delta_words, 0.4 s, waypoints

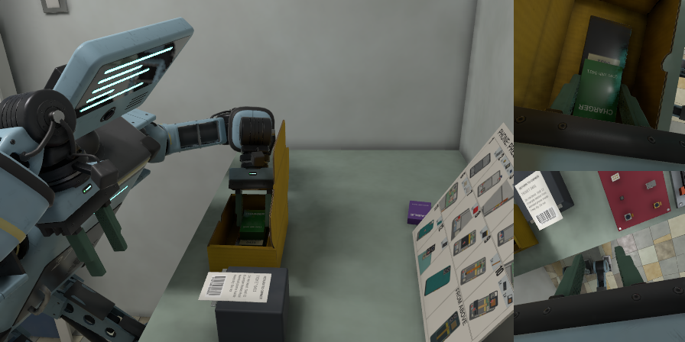R -233 361 552, 23 97 2, -31 9 -95, 44. L -40 536 923, -7 85 -52, -99 0 13, 53. Base. Camera 577, -3 41 91, 100 6 0

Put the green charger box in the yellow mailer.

R right 0 L down 1 tipaway 0 open 15 B500500500
